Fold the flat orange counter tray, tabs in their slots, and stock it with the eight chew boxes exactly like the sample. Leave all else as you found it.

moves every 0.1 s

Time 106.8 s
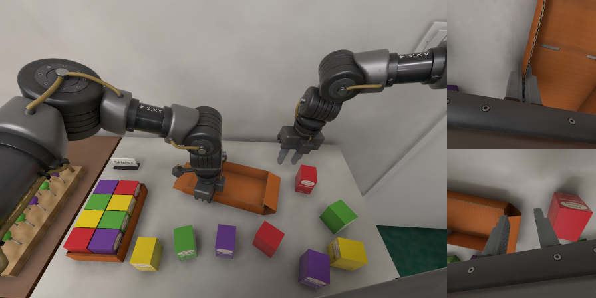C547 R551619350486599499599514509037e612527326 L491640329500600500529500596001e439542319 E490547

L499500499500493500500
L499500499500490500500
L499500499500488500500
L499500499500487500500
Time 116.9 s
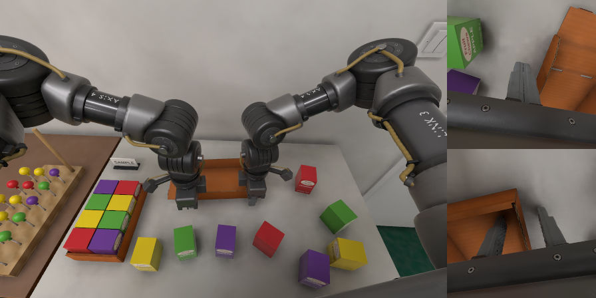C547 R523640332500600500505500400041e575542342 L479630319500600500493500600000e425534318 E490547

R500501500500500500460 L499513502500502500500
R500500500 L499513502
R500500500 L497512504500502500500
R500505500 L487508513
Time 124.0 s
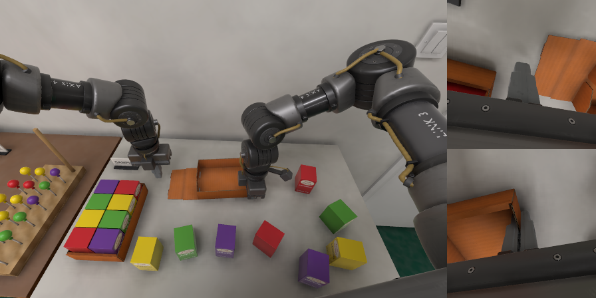C547 R523641333500600501505501400001e575542342 L447633348500600500600500505000e409529314 E490547

hold
L500504501500500500536
L499509501
L499515501e497514502
L499520501e496522503
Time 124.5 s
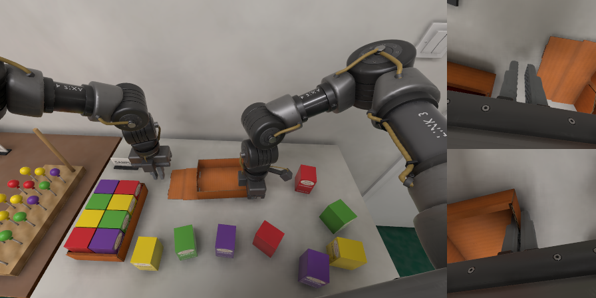C547 R523641333500600501505501400001e575542342 L447636348500600500600500505019e409532314 E490547

L500520501e498522503
L500516501
L502510502
L503505502
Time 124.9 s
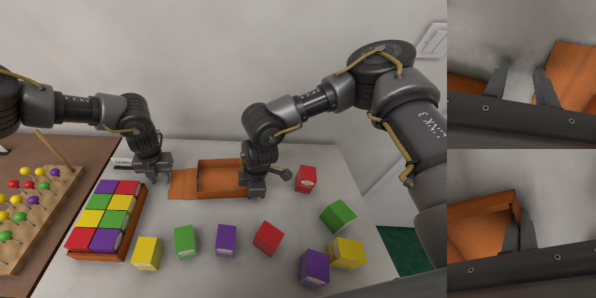C547 R523641333500600501505501400001e575543342 L447642348500600500600500505035e408538315 E490547

L505503502
L507503502
L508503502
L507502502499500499500
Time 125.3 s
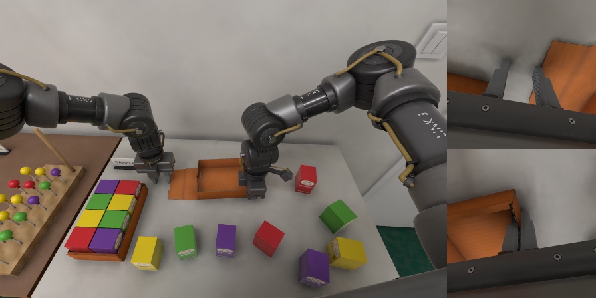C547 R523641333500600501505501400001e576543342 L448642348499600500600501504034e410538316 E490547

L506498502500500494500
L507494502500500490500
L508490501500500487500
L510488501501500487500
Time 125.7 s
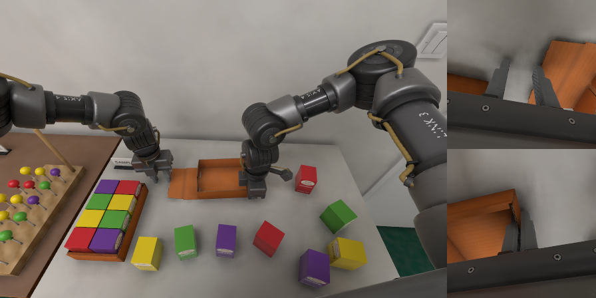C547 R524641333500600501505501400001e576543342 L449640348509600500599491505034e404538314 E490547

L512487501500500489500
L515488501500500492500
L518490502500500495500
L521492502
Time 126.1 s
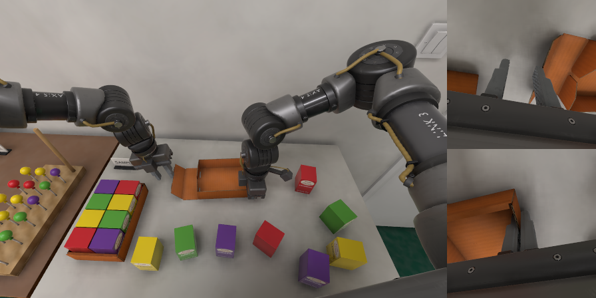C547 R523641333500600501505501400001e576543342 L454635348520598501598480505035e399537312 E490547

L523496502499500501500
L523500502499500504500
L515507502500500504500
L506513502500501503500
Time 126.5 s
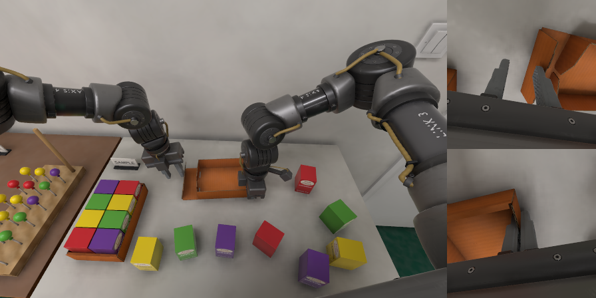C547 R523641333500600501505501400001e575543342 L461634348517599501598483505036e406537315 E490547

L498516501499500505500
L496516501499500508500
L496514501500500510500
L494511501500500510500
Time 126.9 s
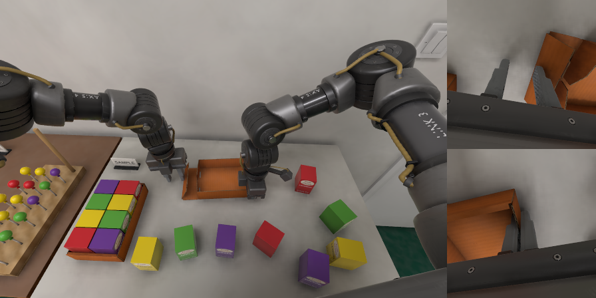C547 R523641333500600501505501400001e575543342 L460639348508600500600492505035e413539317 E490547

L495510501499500508500e518499504
L498510502
L503506502500500502500
L506502502500500500500
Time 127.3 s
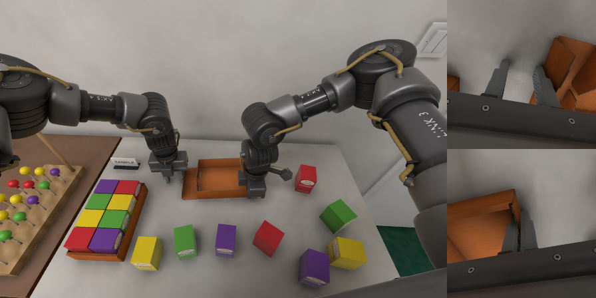C547 R523641333500600501505501400001e575542342 L459642348500600500600500505035e418539318 E490547

L507498502500500494500
L507494502500500488500
L509489501501500485500
L511487501501500484500
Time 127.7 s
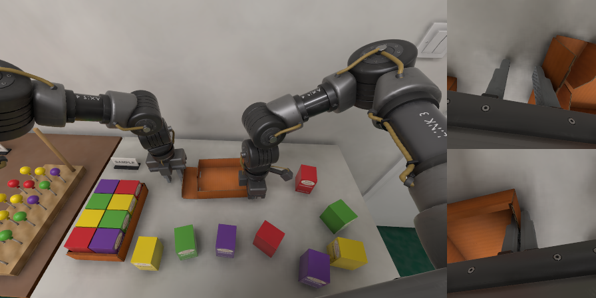C547 R524641333500600501505501400001e576542342 L461640348512599501599488505034e411539316 E490547

L514486501500500484500
L515487500500501484500
L518488500501501483500
L519489499501500484500
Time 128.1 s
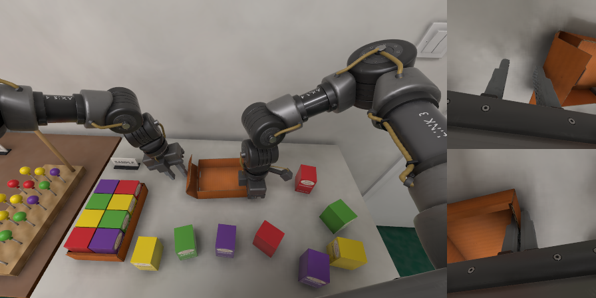C547 R523641333500600501505501400001e575542342 L465634348532595502594468504035e399540312 E490547

L520491499500500485500
L523492498500500487500
L525496498500500491500
L526499498500500495500
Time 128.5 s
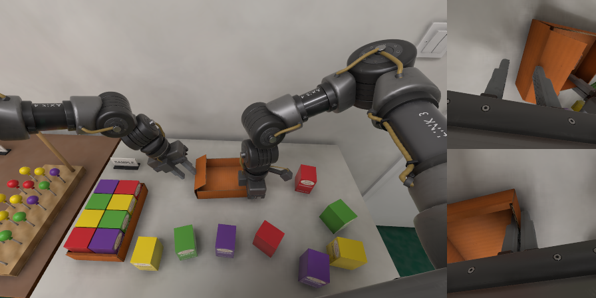C547 R523641333500600501505501400001e576542342 L474631347548588502587452504036e395545311 E490547

L527501500e514502508
L525503501e520500508
L517507502499500508500e528494512
L507511502499500515500e539487513
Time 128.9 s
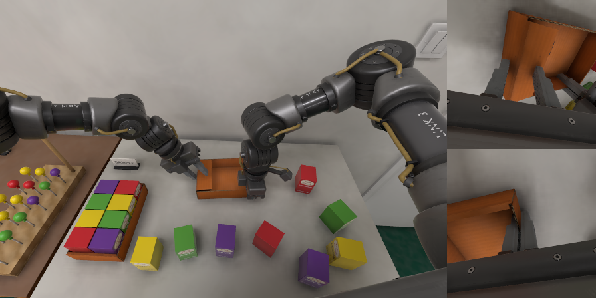C547 R523641333500600501505501400001e575543342 L483632347547588502588453505036e403545314 E490547

L503511502499500519500e546484513
L501513502499500520500
L498512501499500520500
L495509501499500519500
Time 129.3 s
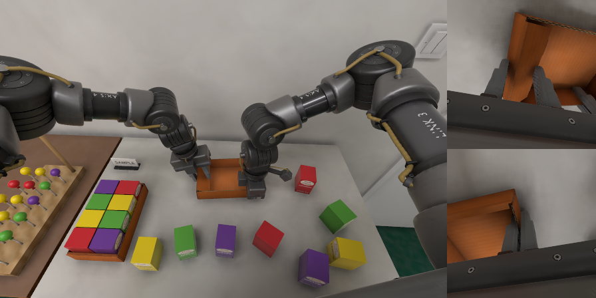C547 R523641333500600501505501400001e575543342 L483636347521598501598479505036e421539319 E490547

L490505501499500516500
R500510500 L487501502500500513500
R500506500 L485500502500500509500
R500502499 L487499502500500506500
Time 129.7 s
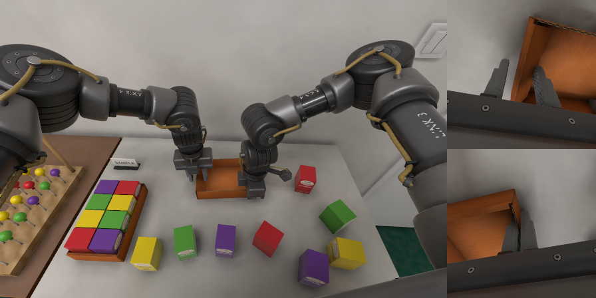C547 R523641333500600501505501400001e575543342 L479636347503600500600497505036e431537319 E490547

R500501499
L497499501500500502500
R502501499
hold
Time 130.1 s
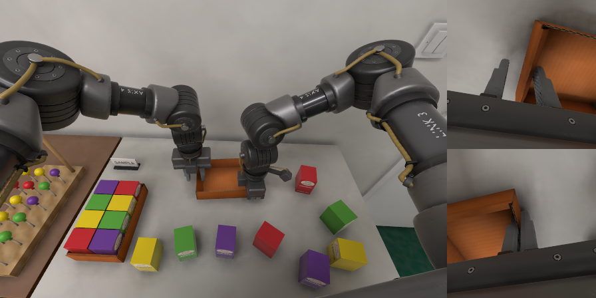C547 R523641332500600501505501400001e575543342 L478636346500600500600500505036e432536319 E490547

hold
R501504500 L496500500500492503540
R501507500 L495499499499483506540
R502507499 L495497499498474510540
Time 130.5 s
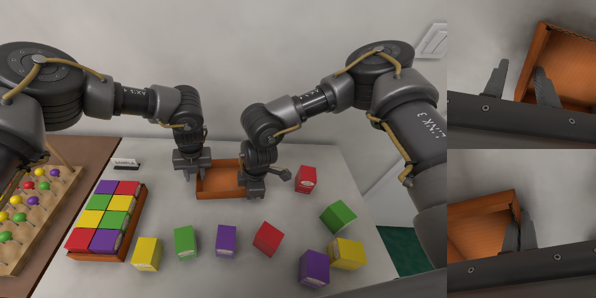C547 R523641333500600501505501400001e575543342 L477636346497600499599503515044e434536319 E490547

L498496499497469511536
L501495499495464512500
L502494498493462513500e542504497
L503494499491461513500e547505495
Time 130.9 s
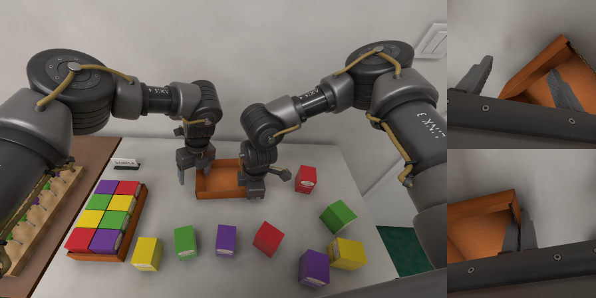C547 R523641332500600501505501400001e575543342 L477634345484598487579521558080e447538319 E490547

L505494500491461511500e549507492
L507496501492462507500e537509493
L507498502495465504500e520507495
L504501501497470502500e503505499
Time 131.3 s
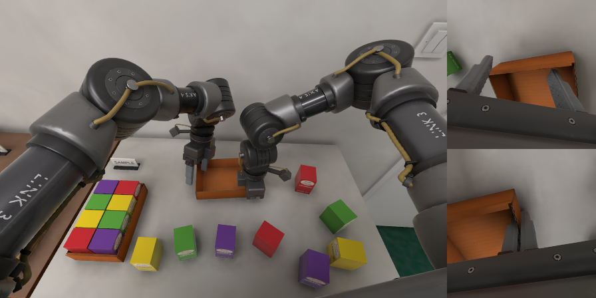C547 R523641333500600501505501400001e574542342 L480631345486594468537535586080e461540316 E490547

L501502501499476502500e493503503
L497503502500483501500
L494505503500489501500
L491506503500494501500
